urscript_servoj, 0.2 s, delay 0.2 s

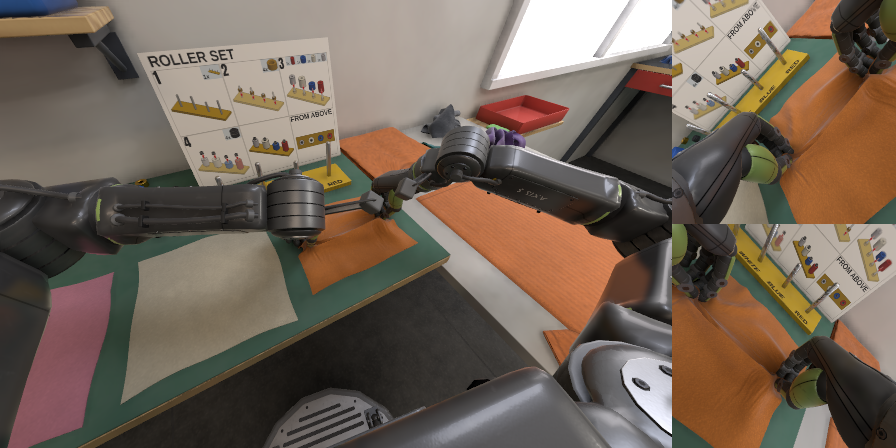R joints 74 72 -65 125 -107 68 -149, 439 -246 15, 1 0 -100, 92 39 1, 0, tips 16 45 122, 20 60 126, 4 57 124, -12 53 122, -28 54 109. L joints 95 9 -89 113 58 -95 97, 411 -66 15, 2 -1 -100, -100 9 -2, 0, tips 15 -45 122, 22 -56 125, 4 -54 124, -13 -51 122, -28 -52 109. Torso joints 268. Base. Head -17 46. Camera 97 -25 390, 67 -21 -72, -30 -96 0
servoj([1.2906, 1.2515, -1.1323, 2.1773, -1.8709, 1.1887, -2.5996]) # right
rq_move(255) # right
set_thumb([0.016, 0.045, 0.122]) # right
set_index([0.020, 0.060, 0.126]) # right
set_middle([0.004, 0.057, 0.124]) # right
set_ring([-0.012, 0.053, 0.122]) # right
set_little([-0.028, 0.054, 0.109]) # right
servoj([1.6609, 0.1587, -1.5502, 1.9712, 1.0037, -1.6601, 1.6978]) # left
rq_move(255) # left
set_thumb([0.015, -0.045, 0.122]) # left
set_index([0.022, -0.056, 0.125]) # left
set_middle([0.004, -0.054, 0.124]) # left
set_ring([-0.013, -0.051, 0.122]) # left
set_little([-0.028, -0.052, 0.109]) # left
set_torso([0.268])
set_base([0.000, 0.000, 0.0000])
set_head([-0.2999, 0.8003])

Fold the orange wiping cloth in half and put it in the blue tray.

servoj([1.3241, 1.2406, -1.1102, 2.1659, -1.8338, 1.2325, -2.6081]) # right
set_thumb([0.022, 0.079, 0.100]) # right
set_index([0.020, 0.034, 0.114]) # right
set_middle([0.005, 0.046, 0.119]) # right
set_ring([-0.012, 0.052, 0.122]) # right
servoj([1.6860, 0.1598, -1.5159, 1.9662, 1.0399, -1.6803, 1.6793]) # left
set_thumb([0.021, -0.080, 0.099]) # left
set_index([0.019, -0.032, 0.114]) # left
set_middle([0.005, -0.045, 0.120]) # left
set_base([0.000, 0.000, 0.0001])
